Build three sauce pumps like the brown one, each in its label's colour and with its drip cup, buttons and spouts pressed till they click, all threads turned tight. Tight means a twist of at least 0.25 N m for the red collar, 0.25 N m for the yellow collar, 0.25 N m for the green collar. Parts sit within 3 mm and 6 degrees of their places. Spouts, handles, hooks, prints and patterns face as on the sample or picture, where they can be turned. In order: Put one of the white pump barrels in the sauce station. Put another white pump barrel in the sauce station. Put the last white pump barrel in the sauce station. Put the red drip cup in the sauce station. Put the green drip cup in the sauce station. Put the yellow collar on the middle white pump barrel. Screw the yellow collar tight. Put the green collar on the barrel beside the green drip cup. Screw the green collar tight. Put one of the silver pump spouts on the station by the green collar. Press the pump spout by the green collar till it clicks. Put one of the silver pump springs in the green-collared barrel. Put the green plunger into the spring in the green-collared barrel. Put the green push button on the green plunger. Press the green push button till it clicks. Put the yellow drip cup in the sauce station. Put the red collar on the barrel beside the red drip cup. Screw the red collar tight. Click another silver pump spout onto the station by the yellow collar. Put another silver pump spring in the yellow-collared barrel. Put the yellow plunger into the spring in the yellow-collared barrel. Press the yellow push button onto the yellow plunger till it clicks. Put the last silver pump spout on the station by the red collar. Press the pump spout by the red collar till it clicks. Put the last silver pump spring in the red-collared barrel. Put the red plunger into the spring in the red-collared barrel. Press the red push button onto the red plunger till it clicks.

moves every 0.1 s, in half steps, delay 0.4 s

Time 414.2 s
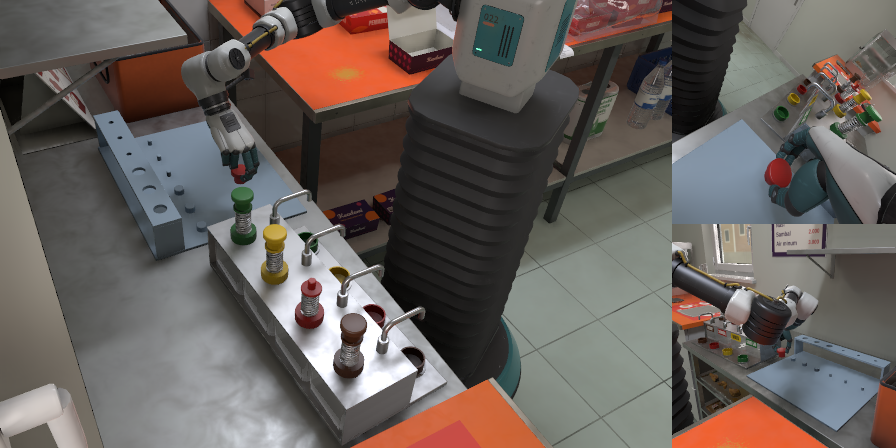C542 R464734544499600500563501422033t515522624i525570625m507571625r490543556l478542551e494682624

R540430416495508497500
R531432412497504497500
R521438405497502497500
R513444399
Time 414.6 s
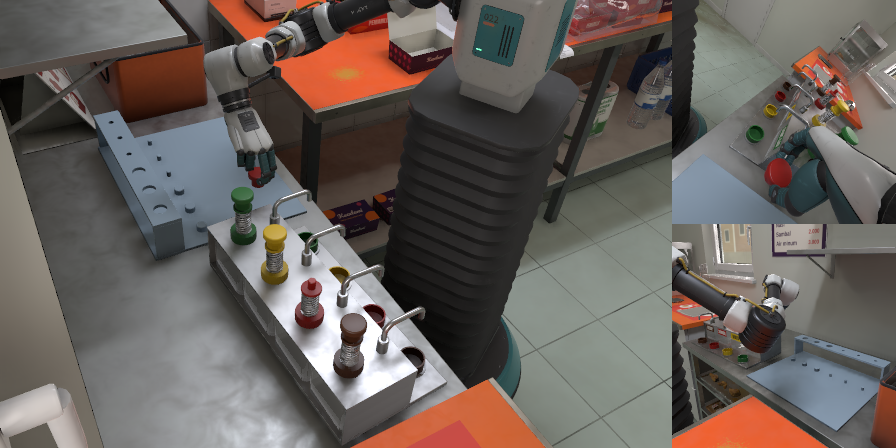C542 R475721527500600499551499414033t515522624i525570625m507571625r490543556l478542551e496692614

R510448395t505533489
R509452393499500498500
R509456393
R509458393
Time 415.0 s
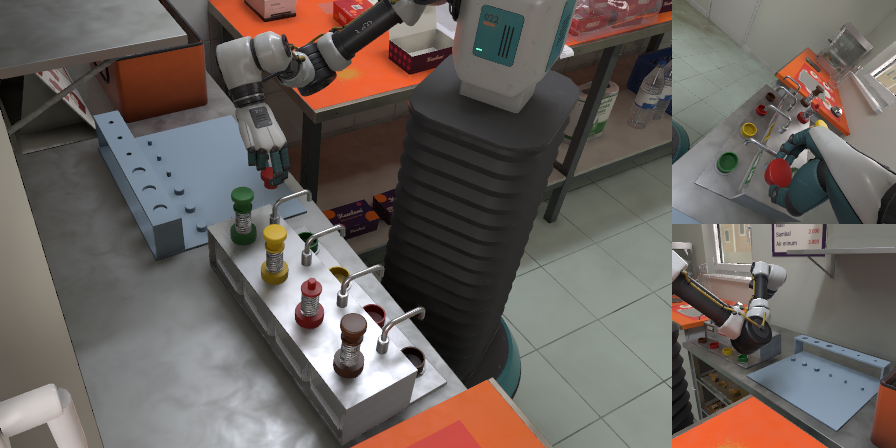C542 R481708509502600496549495413033t515522624i525570625m507571625r490543556l478542551e502702584

R511460393499498502500
R515466394501496502500
R521470392501492502500
R527478392501488504500
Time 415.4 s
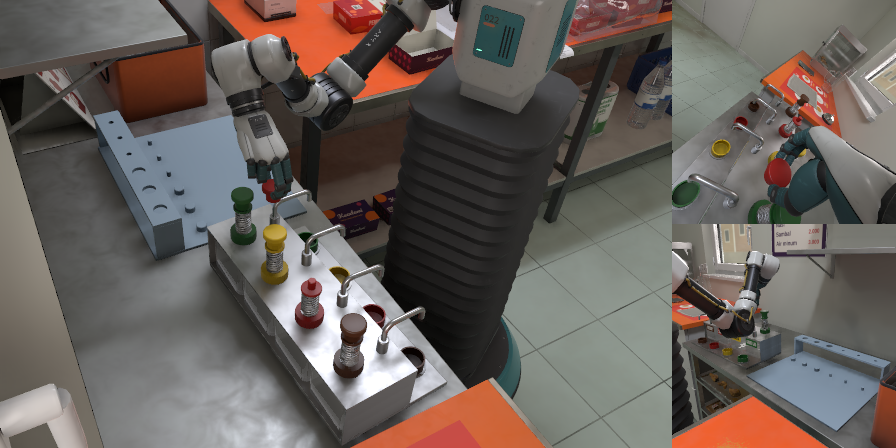C542 R483699487504600496549495413033t517522624i525570625m507570625r490543556l478542551e510696554

R538488393501482504500
R549502403501476504500
R556518419502468506500
R556532440502466506500
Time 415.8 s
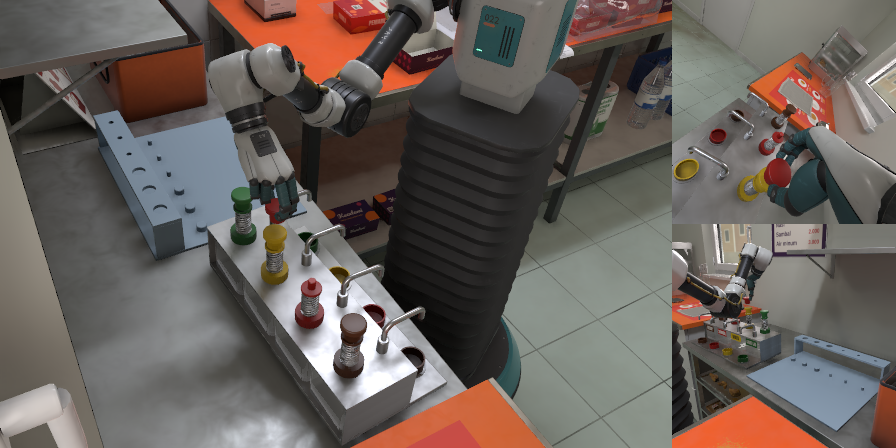C542 R486693464503600497552496415033t517522624i525570625m507570625r490543556l478542551e517682533

R542536465501470504500
R525530487499478502500
R510516497t502533488m499485495
R504506501
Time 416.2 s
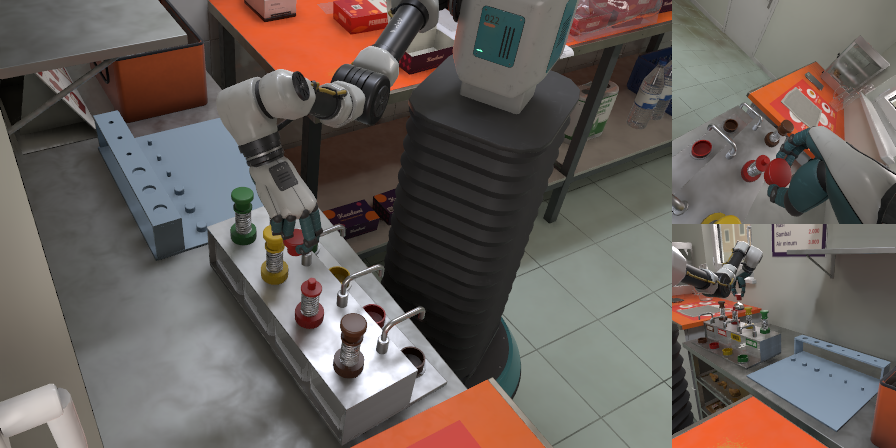C542 R496695446501600500568499426033t517522624i525570625m507570625r490543556l478542551e524665522

R502498501500500500500
hold
hold
hold
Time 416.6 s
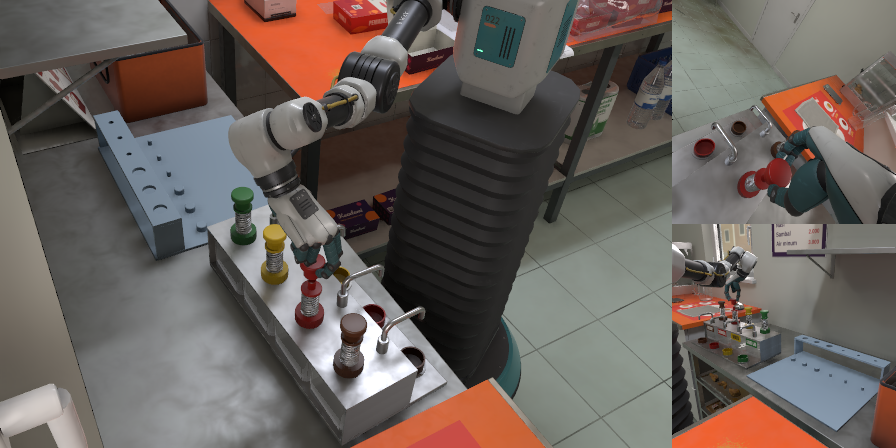C542 R501701443500600500577500436033t517522624i525571625m506570625r490543556l478542551e525661520

hold
hold
R504496505
hold
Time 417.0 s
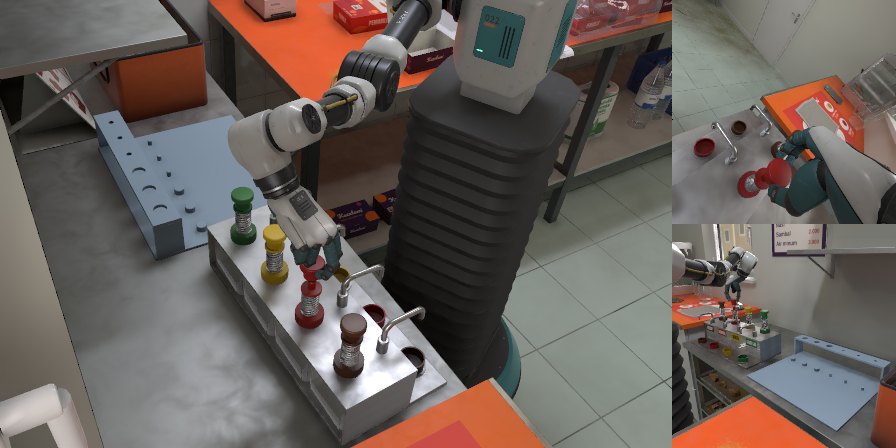C542 R501701443500600500577500436033t516522624i524571626m506570625r490543556l478542551e525661520

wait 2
R504502501
R506506500498500499500
R506510500
R504512501
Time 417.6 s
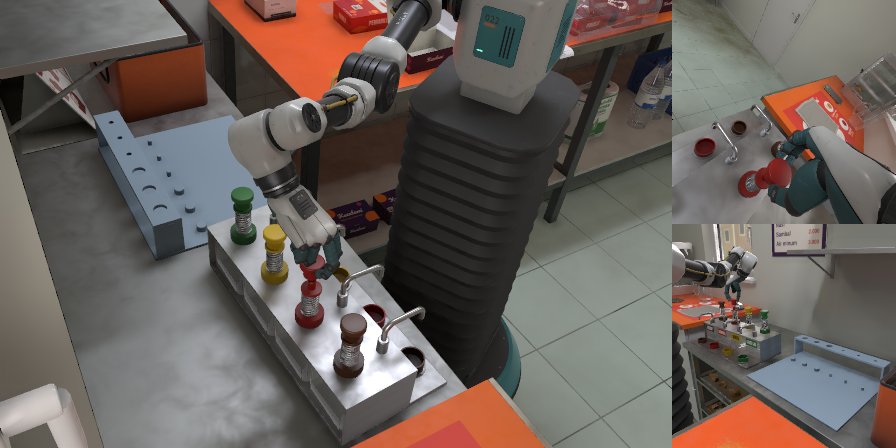C542 R501701443500600500577500436033t516522624i524571626m506570625r490543556l478542551e525662520

R502512501t501532489
R502514501
hold
hold
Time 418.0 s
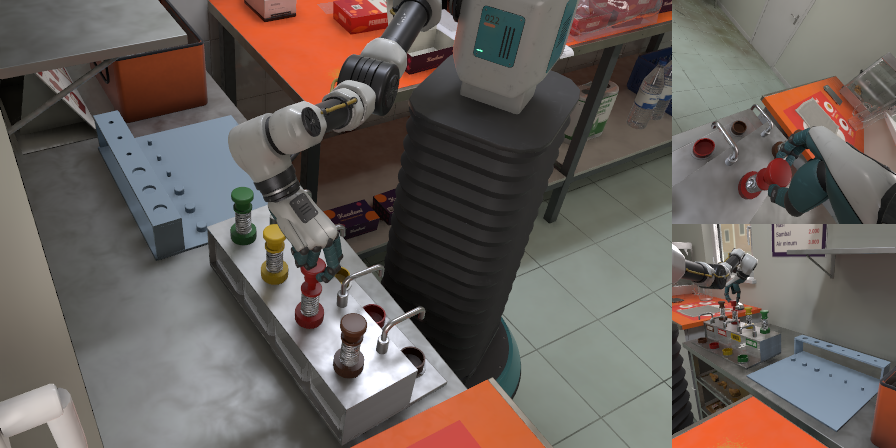C542 R501703443500600499577499436033t516522624i524571626m506570625r490543556l478542551e525663520

hold
R505506503t504538485i497479493m500481492
R505514503t506547478i496474491m499476490
R505518503t506548476i496473490m499476489
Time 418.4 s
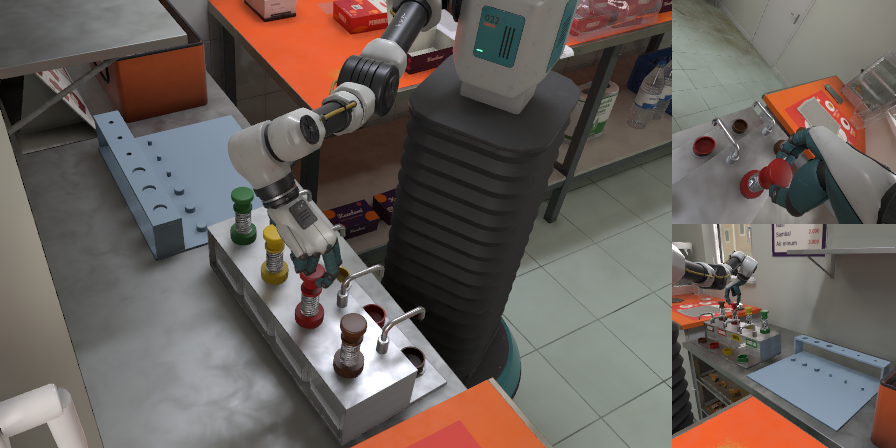C542 R501705443500600499577499436033t515522624i524571626m506571625r490543556l478542551e525664521

R502514501
R502516501
R502522501
R504528501i496472490
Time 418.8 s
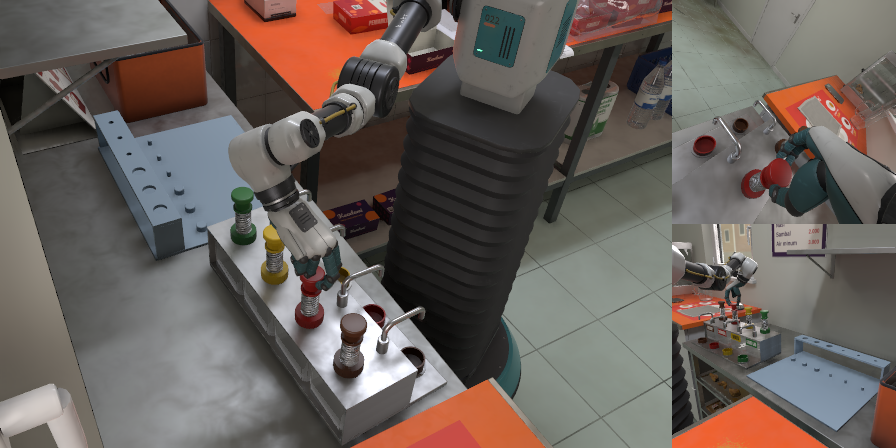C542 R501708443500600499577499436033t515523624i524571625m506570625r490543556l478542551e525665521

R503534503i497473490m499475489
R503534503
hold
hold
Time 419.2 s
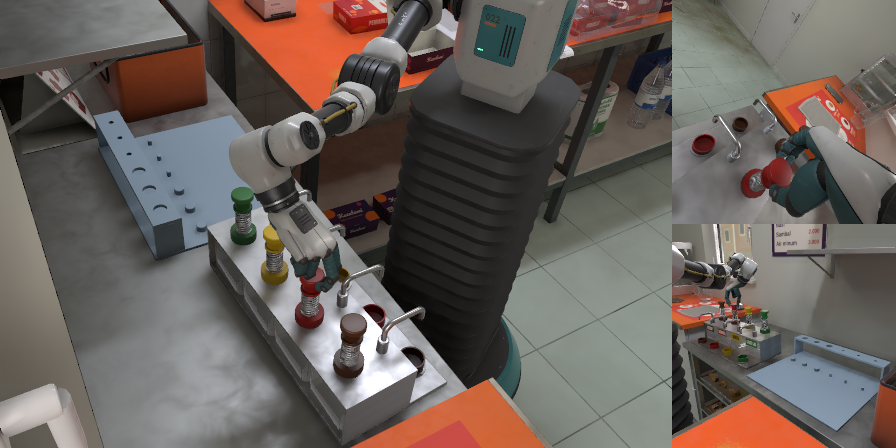C542 R501708443500600498577499436032t515522624i524570625m506570625r490543556l478542551e525663521

R505514503t504538485i495481494m498481493
R505498503t501514497i498493499m499493498
R502496501t501499500i501501500m500501500
R502496501t501497500i501503500m501503500
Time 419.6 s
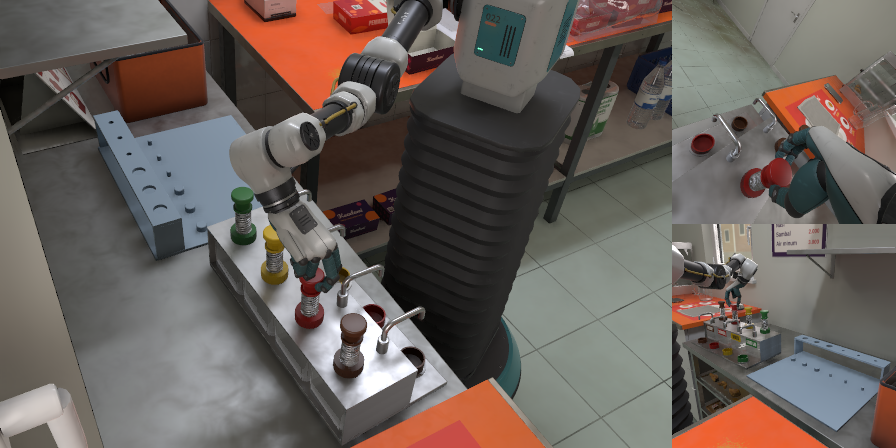C542 R501708442500600498576499436032t515522624i527569625m507570625r490543556l478542551e525663521

Rt500496500i501505500m501505500
R505496505t500490500i499511500m500512500r500498504l500498503
Rt500493500i498509500m500508500r500499503l500499503
Rt500497500i498505500m499504500r500498506l501498506
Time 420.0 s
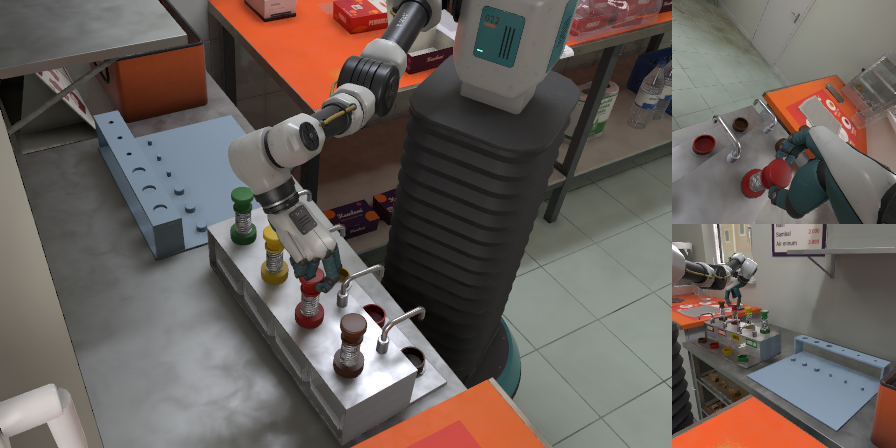C542 R501708442500600499577499436037t515519624i527572625m507572625r490543556l478542551e525664521

Ri498500500r500500504l501500504
Rr500500504l500500503
Rr500500502l500500502
R505486503r500500502
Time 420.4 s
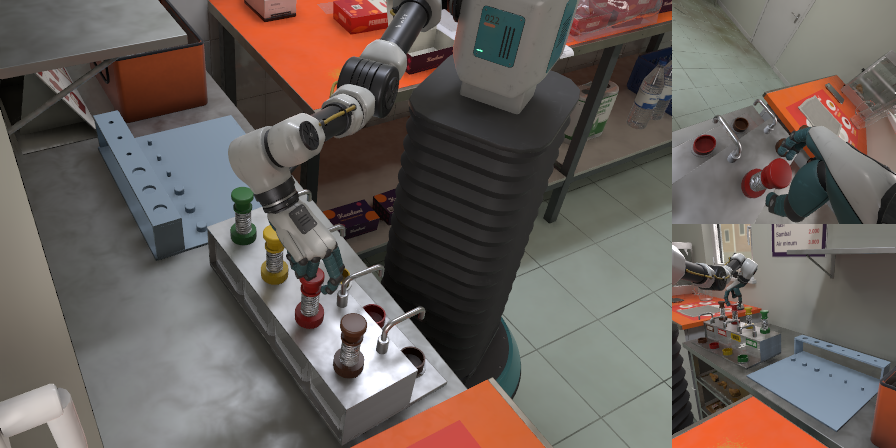C542 R501708443500600499577499436055t515512624i525581625m507582625r490541560l478540554e525664521

R505470503r500500502
R504448501t500492500i500509500m500508500l501500501
R502424501r500499501
R502410501i500506500l500499501
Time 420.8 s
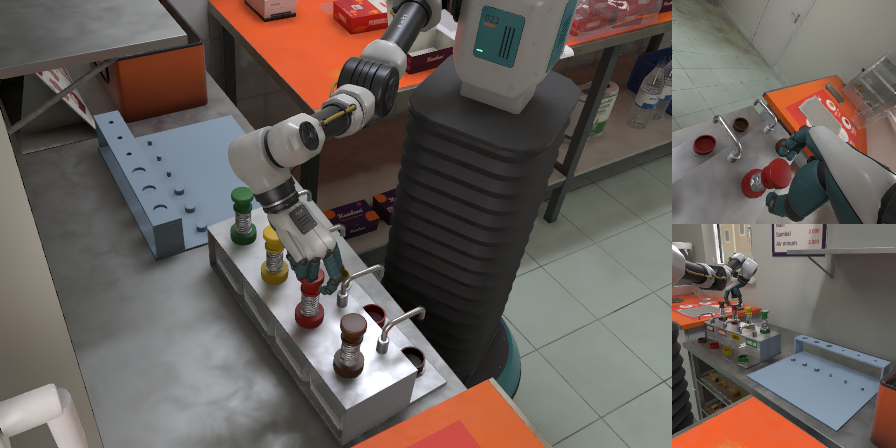C542 R501707443500600499577499436054t515512624i524581625m506581625r490541564l478540558e525664521

R502406501
R505418503
R503436503
R503460503
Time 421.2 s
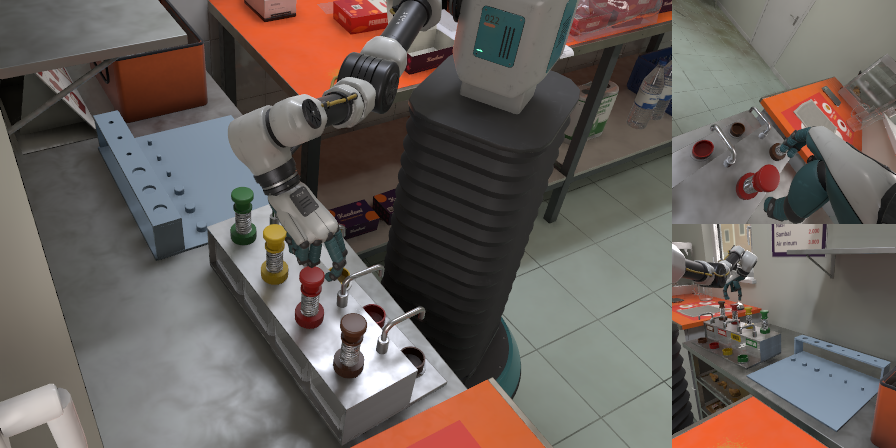C542 R501694443500600499577499436069t515505624i524589625m506589625r490540566l479540559e524660520

hold
R504494501
hold
hold
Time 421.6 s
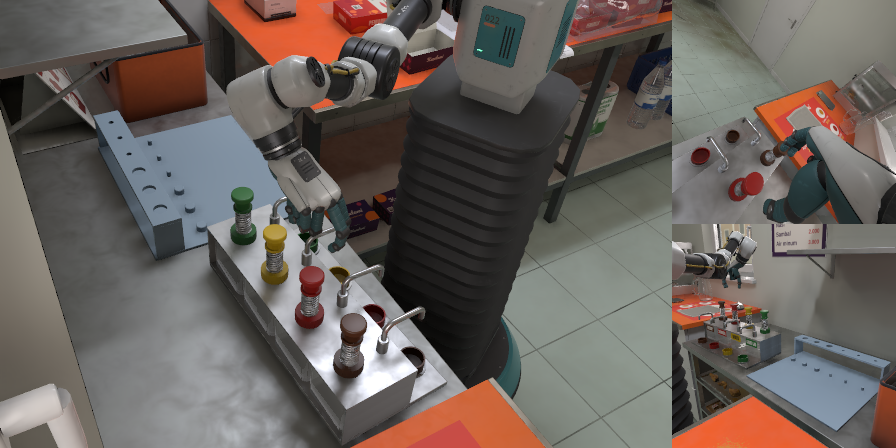C542 R501681443500600499577499436070t515504624i524589625m506589625r490540566l478539560e524653519

hold
hold
R505498503
hold
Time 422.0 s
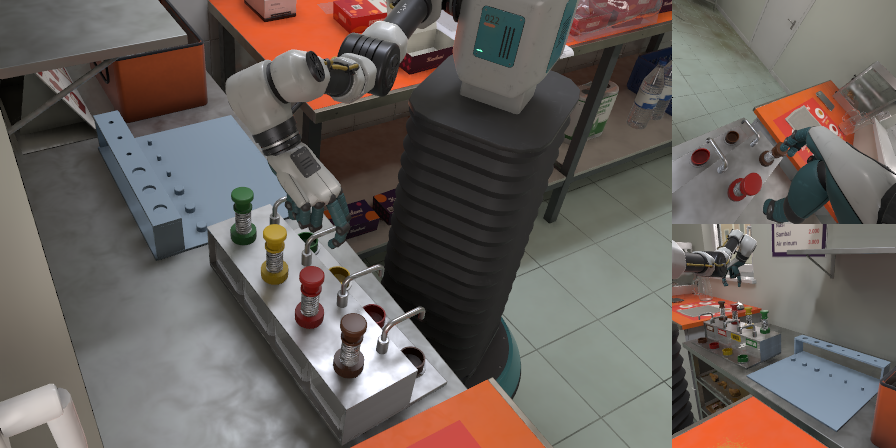C542 R501681443500600499577499436070t515504624i524589625m506589625r490540566l478539560e524652519

hold
hold
hold
hold
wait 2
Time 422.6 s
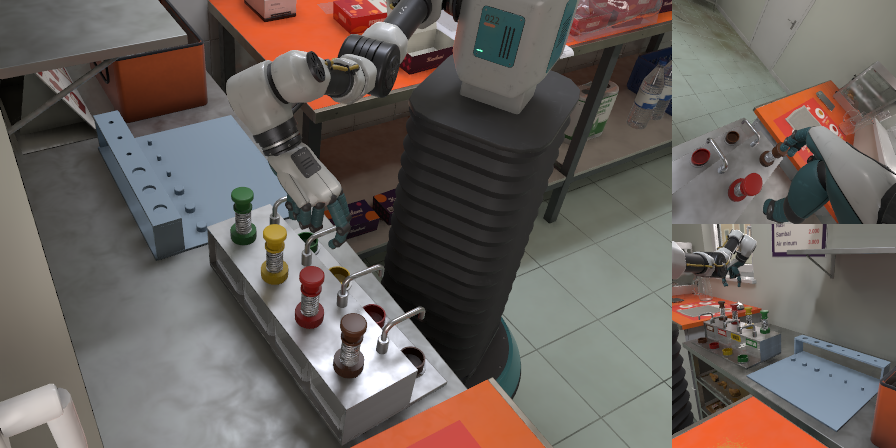C542 R501681443500600499577499436070t515504624i524589625m506589625r490540566l478539560e524653519

hold
hold
hold
hold
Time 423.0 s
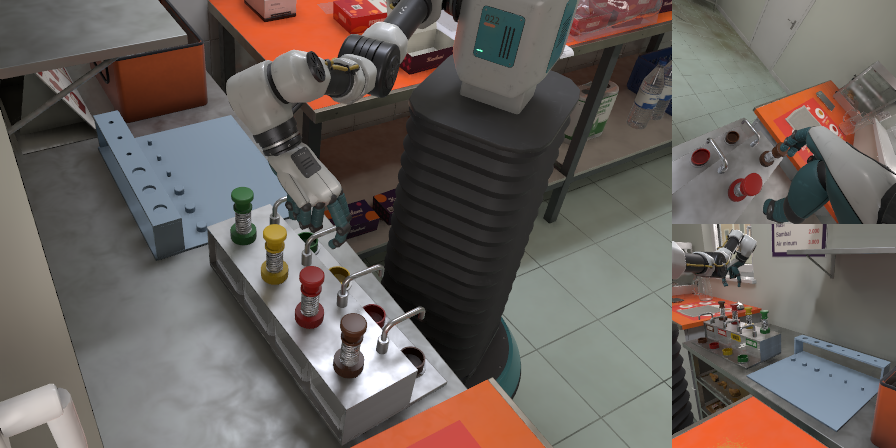C542 R501681443500600499577499436070t515504624i524589625m506589625r490540566l478539560e524653519

hold
hold
hold
hold
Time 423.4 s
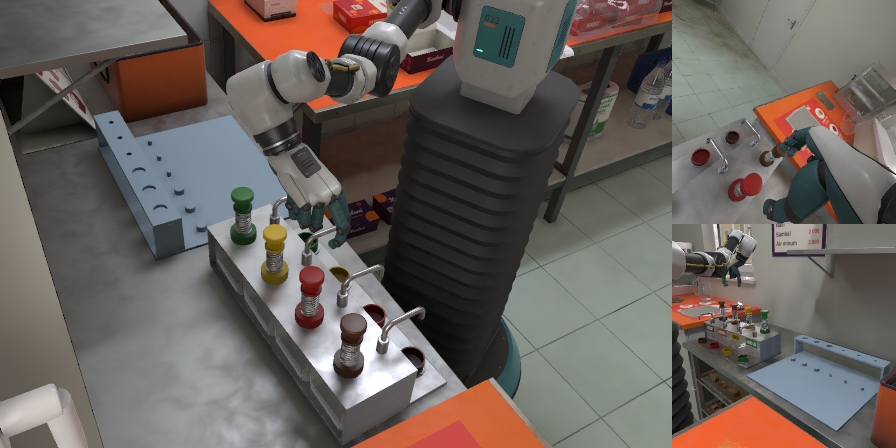C542 R501681443500600499577499436070t515504624i524589625m506589625r490540566l478539560e524653519

done
